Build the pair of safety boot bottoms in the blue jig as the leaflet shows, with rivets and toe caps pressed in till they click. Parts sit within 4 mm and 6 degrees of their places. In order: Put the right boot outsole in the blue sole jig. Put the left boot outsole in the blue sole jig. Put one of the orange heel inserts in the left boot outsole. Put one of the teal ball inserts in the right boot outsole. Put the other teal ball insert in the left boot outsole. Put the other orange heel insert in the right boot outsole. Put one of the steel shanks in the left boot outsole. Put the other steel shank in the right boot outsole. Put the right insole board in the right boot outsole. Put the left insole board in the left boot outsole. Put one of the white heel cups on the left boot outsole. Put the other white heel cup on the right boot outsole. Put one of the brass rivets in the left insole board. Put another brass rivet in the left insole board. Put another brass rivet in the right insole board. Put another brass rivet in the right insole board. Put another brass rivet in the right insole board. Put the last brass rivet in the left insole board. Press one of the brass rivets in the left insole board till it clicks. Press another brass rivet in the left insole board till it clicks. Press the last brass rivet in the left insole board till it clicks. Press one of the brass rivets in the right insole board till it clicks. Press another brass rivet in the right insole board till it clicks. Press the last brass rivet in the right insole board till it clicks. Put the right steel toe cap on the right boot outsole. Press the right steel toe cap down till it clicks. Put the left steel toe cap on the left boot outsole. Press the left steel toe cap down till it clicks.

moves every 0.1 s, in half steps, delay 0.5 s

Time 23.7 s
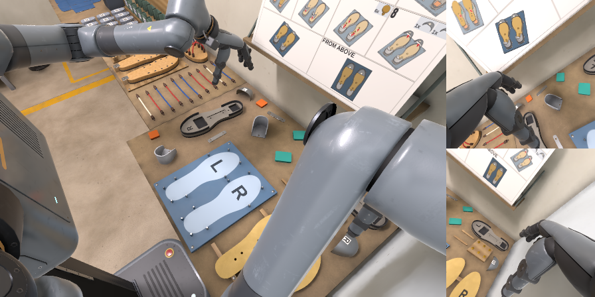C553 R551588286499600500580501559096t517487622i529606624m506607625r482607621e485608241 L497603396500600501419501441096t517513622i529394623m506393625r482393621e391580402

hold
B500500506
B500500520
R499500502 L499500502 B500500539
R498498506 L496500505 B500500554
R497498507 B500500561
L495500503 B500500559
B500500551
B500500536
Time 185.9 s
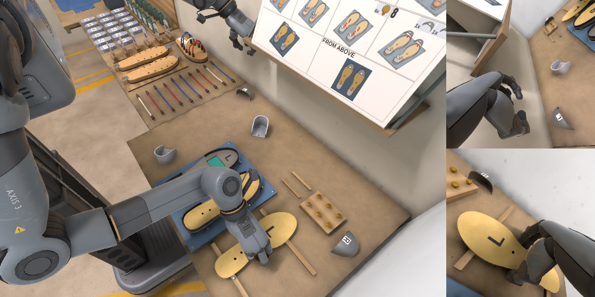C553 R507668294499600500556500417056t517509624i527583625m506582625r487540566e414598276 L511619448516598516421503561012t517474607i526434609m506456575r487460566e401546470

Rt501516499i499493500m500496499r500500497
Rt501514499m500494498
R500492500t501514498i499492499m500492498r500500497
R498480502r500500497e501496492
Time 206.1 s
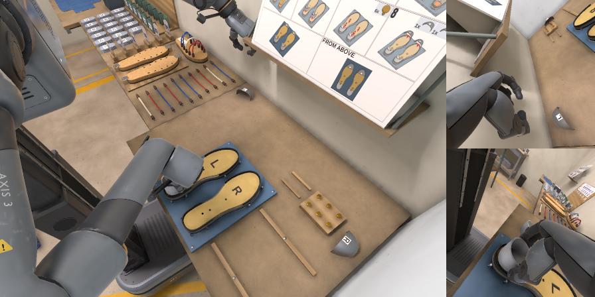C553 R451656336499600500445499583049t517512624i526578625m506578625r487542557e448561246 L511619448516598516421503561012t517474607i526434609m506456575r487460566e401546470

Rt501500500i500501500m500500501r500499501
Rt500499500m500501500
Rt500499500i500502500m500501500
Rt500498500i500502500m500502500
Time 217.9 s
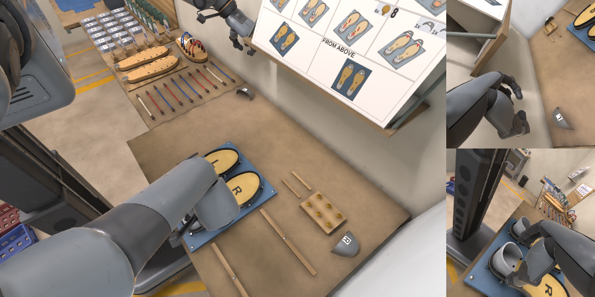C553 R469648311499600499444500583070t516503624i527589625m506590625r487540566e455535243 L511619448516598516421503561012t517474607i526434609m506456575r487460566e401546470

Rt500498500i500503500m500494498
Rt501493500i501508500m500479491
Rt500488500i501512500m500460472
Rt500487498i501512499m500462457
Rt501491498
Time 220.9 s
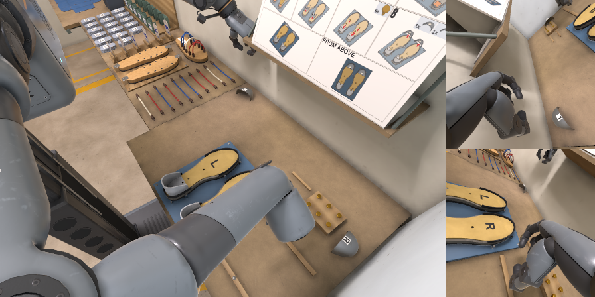C553 R521651313499600500522500598019t517519608i526566609m506544575r487540566e460550248 L511619448516598516421503561012t517474607i526434609m506456575r487460566e401546470

R570522504498532498500
R544528503500520498500t500501499i500498499m500500499r500500499
R518528500t500502500i500501500r500500499
R504518498t500501500i500499500
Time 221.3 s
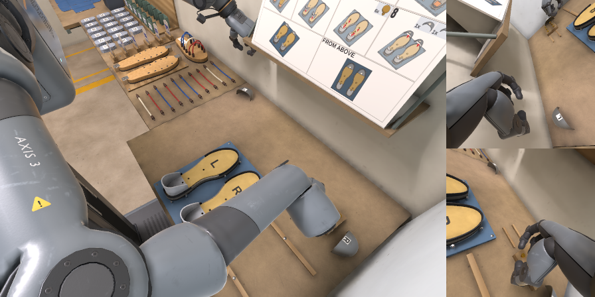C553 R540653314499600500548501588013t517524608i525562608m506544575r487540566e466556254 L511619448516598516421503561012t517474607i526434609m506456575r487460566e401546470

Rt500501500i500501500r500500501
Ri500501500r500500501
hold
R498500500
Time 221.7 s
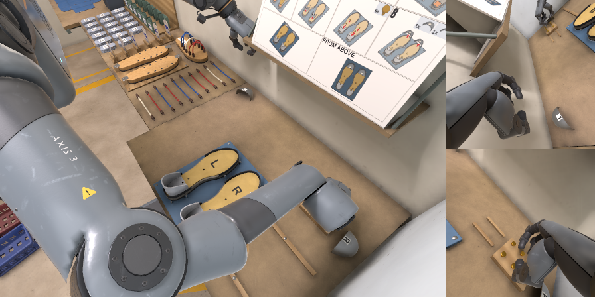C553 R554657315499600500566501575009t517527608i525563609m506544575r487540567e471564262 L511619448516598516420503561012t517474607i526434609m506456575r487460566e401546470

R491506507500502500500
R485512512
R480524516
R480532518
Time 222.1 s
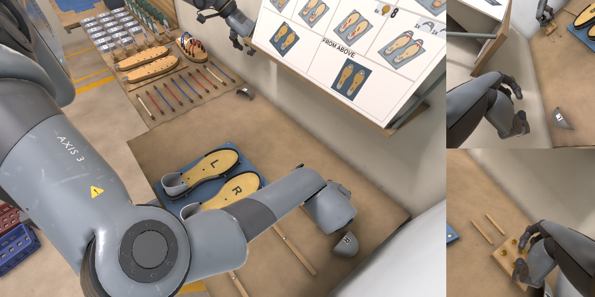C553 R554659315500600500566500575008t517529607i525563608m506544575r487540567e471566263 L511619448516598516421503561012t517474607i526434609m506456575r487460566e401546470

R487534513
R496526504
R500514500498500500500
hold
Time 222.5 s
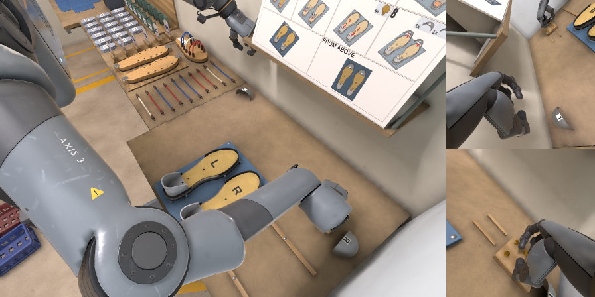C553 R553661316500600500567501574008t517529607i526564609m506544574r487540567e470566263 L511619448516598516421503561012t517474607i526434609m506456575r487460566e401546470

hold
hold
Rt500504500i500496500
hold
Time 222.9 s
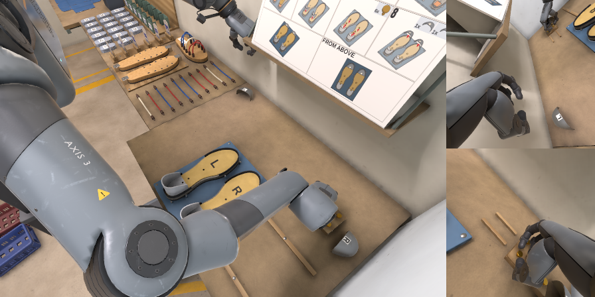C553 R550667318500600500567501574008t517529607i526564609m506544574r487540567e469570265 L511619448516598516421503561012t517474607i526434609m506456575r487460566e401546470

Ri500496500
Rt500502500i500496500
Rt500502500i500496500
Rt500499500i500500501
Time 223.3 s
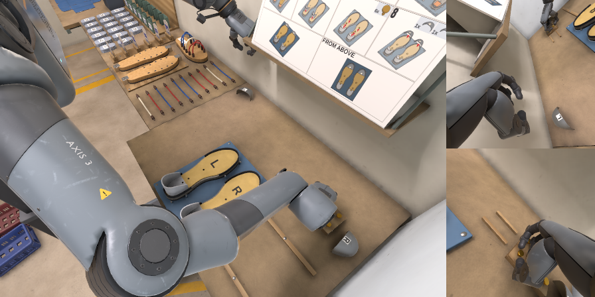C553 R550668318500600499567501574008t517529607i526564608m506544574r487540567e469571266 L511619448516598516421503561012t517474607i526434609m506456575r487460566e401546470

Rt500500499i500499499r500500499
Rt500501499m500500497r500500497
R500496500t501503499i500497498
R500488500i500497499m500500497r500500497
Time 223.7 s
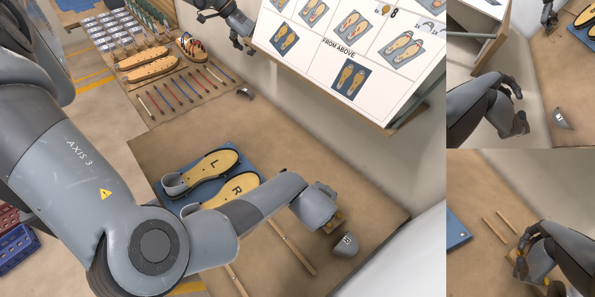C553 R550668318500600499567501574002t517533607i525559609m506544574r487540567e469571266 L511619448516598516421503561012t517474607i526434609m506456575r487460566e401546470

R500480500m500500497r500500497
R500478500m500500497r500500497
R500484500t500503499m500500497r500500497
R500492500r500501498
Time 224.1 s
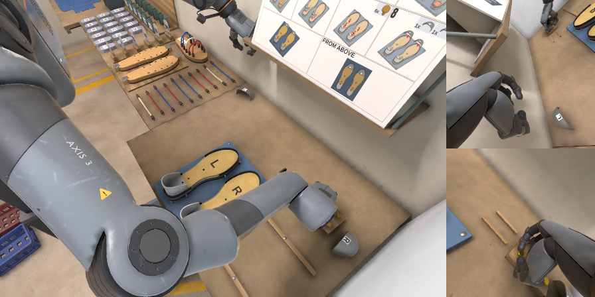C553 R550668318500600499567501574002t517532607i525558608m506544573r487540565e469571266 L511619448516598516421503561012t517474607i526434609m506456575r487460566e401546470

Ri500497499m500500498
R500500500
hold
R498494500
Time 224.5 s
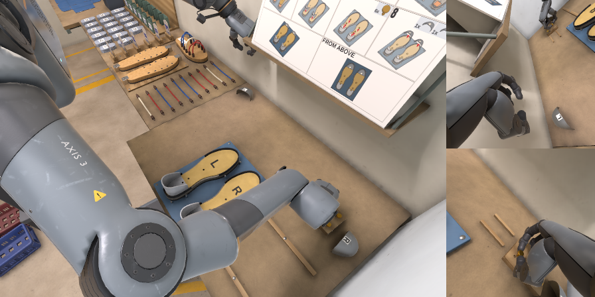C553 R550664318500600499567501574001t518533607i525557608m506544569r487540561e469569264 L511619448516598516421503561012t517474607i526434609m506456575r487460566e401546470

R496482502
R481472504
R455466509500502500500
R428468516500504500500
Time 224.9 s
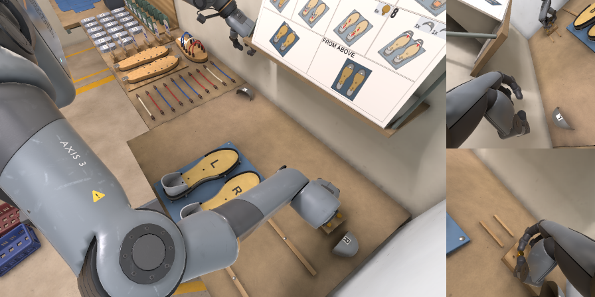C553 R550664318500600499567501574001t517533607i525557609m506544567r487541560e469568263 L511619448516598516421503561012t517474607i526434609m506456575r487460566e401546470

R413472522502506500500
R405476525502506500500
R403480525500506500500
R405484526500506500500
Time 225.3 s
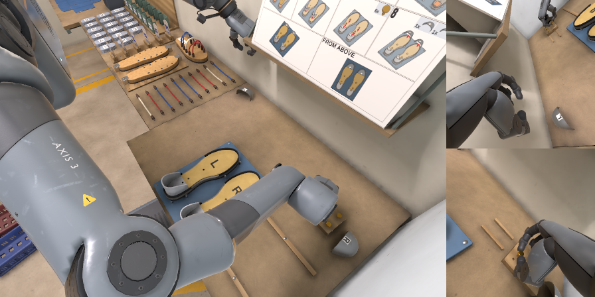C553 R547659319500600499567501574001t517533607i525557609m506544567r487541560e468566261 L511619448516598515421503561012t517474607i526434609m506456575r487460566e401546470

R405486524502506500500
R403490523502506500500
R403494523500508500500
R403498525500508502500
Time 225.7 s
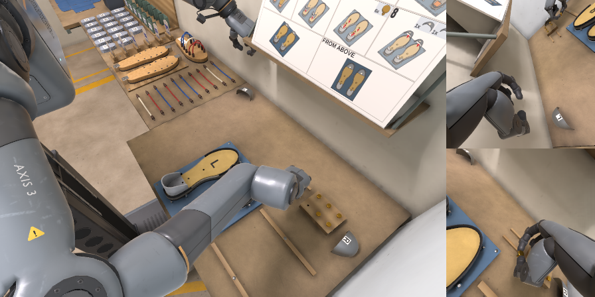C553 R531654323500600499570501572001t517533607i525557609m506544567r487541560e456566252 L511619448516598515421503561012t517474607i526434609m506456575r487460566e401546470

R405500525500506502500
R405504526500506500500
R405510524500506500500
R405512524500506500500
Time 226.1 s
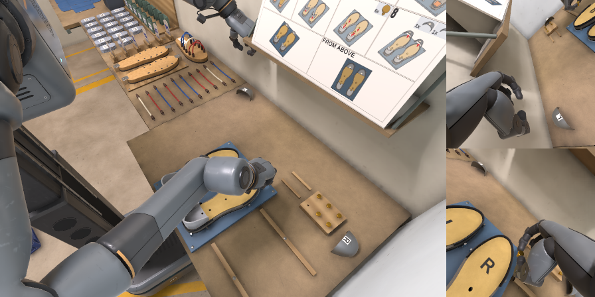C553 R507651329500600500573500568001t517533607i525557609m506544567r487541560e439571248 L511619448516598515421503561012t517474607i526434609m506456575r487460566e401546470

R405514524500506500500
R413520522500506500500
R423530520
R446534514502502500500
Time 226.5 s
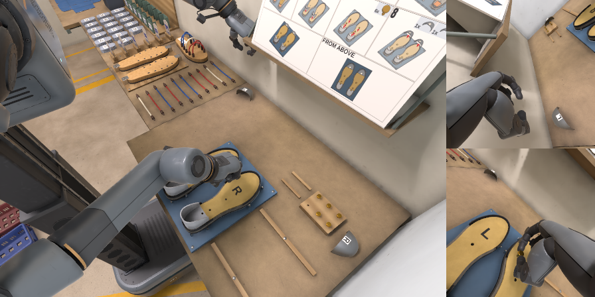C553 R486651335500600500577501564001t517533607i525557609m506544567r487541560e420576249 L511619448516598515421503561012t517474607i526434609m506456575r487460566e401546470

R473532507
R492522501500500502500
R500510500
hold
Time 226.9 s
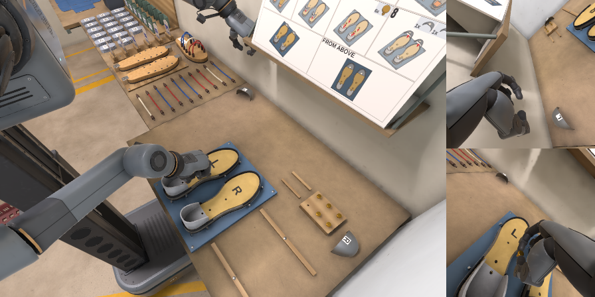C553 R466655340500600500580500561001t517533607i525557609m506544567r487541560e400579256 L511619448516598516421503561012t517474607i526434609m506456575r487460566e401546470

hold
hold
hold
hold
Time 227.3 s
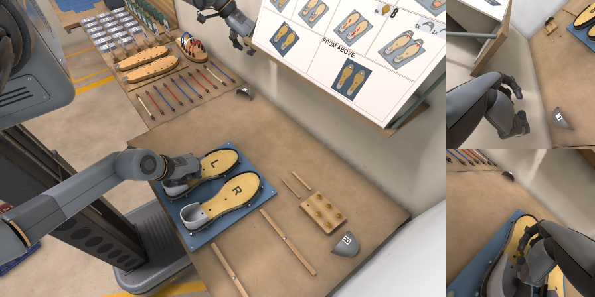C553 R460660342499600500580501560001t517533607i525557609m506544567r487541560e392580260 L511619448516598516421503561012t517474607i526434609m506456575r487460566e401546470

R502500498
hold
hold
hold
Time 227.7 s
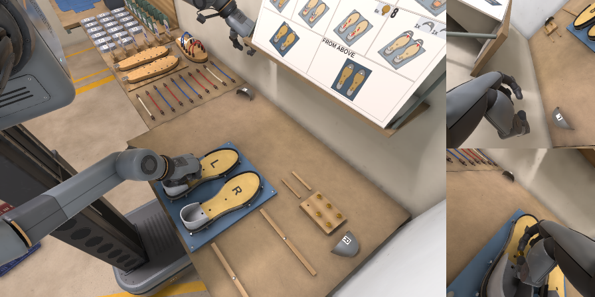C553 R460661342499600500580501560001t517533607i525557609m506544567r487541560e393580260 L511619448516598516421503561012t517474607i526434609m506456575r487460566e401546470

R500500500
R500504502
R500508502500502500500
R500508502
R500508502
R500506500
R500504500
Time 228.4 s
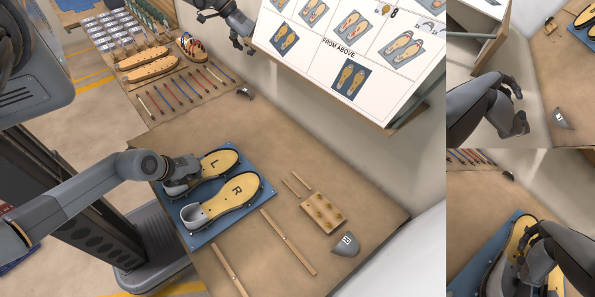C553 R460661342499600500580501560001t517533607i525557609m506544567r487541560e393580260 L511619448516598516421503561012t517474607i526434609m506456575r487460566e401546470

R500504500
R500504500
R500504500
R500504500
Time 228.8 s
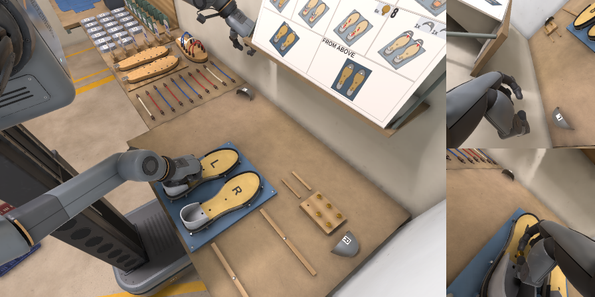C553 R460662342499600500580501560001t517533607i525557609m506544567r487541560e392581261 L511619448516598516421503561012t517474607i526434609m506456575r487460566e401546470

hold
hold
hold
Rt501501500i500498499
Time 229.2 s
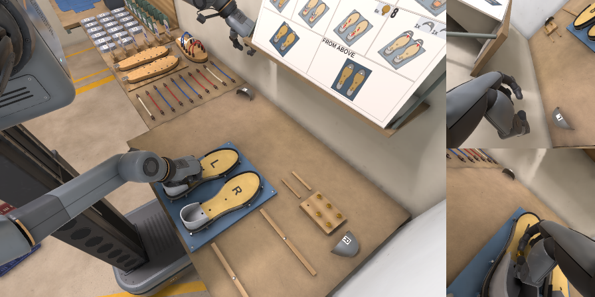C553 R460663342499600500580501560001t517533607i525557609m506544567r487541560e392581262 L511619448516598516421503561012t517474607i526434609m506456575r487460566e401546470

Rt500500499i500499500
Rt500499500i500501500
Rt500498500i500502500
Rt500498500i500503500
Rt500498500
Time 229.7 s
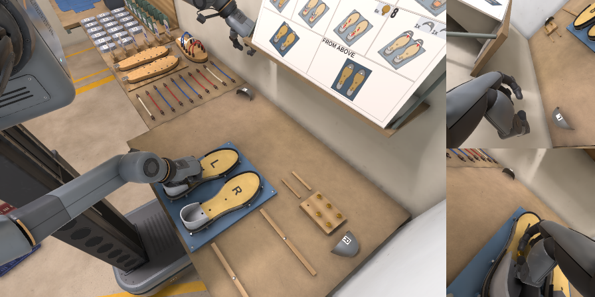C553 R460664342499600500580501560001t517533607i525557609m506544567r487541560e392581262 L511619448516598516421503561012t517474607i526434609m506456575r487460566e401546470

Rt500498500
hold
hold
hold
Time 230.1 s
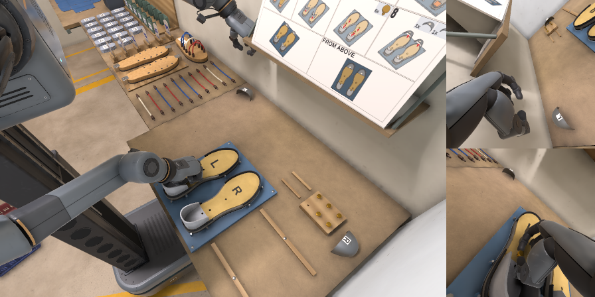C553 R460664342499600500580501560003t517532607i525558609m506544567r487541560e392581262 L511619448516598516421503561012t517474607i526434609m506456575r487460566e401546470

Rt500498501
hold
R498500500
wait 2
R498500500
R498494500t500497501i500502500
R500482500e505494491
R510466497500502498500t501496501e510492485
R527452491500504498500t501497500
